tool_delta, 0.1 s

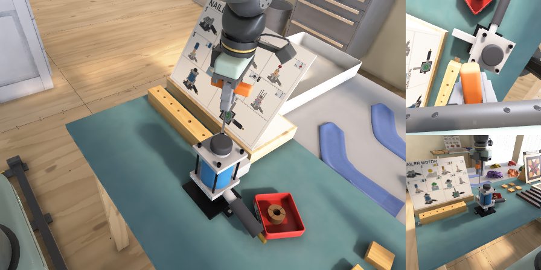R 88 377 480, 0 100 0, -41 0 -91, 19. Camera 1474, 7 71 70, 100 -9 0

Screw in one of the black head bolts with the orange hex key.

R501500500500500444481
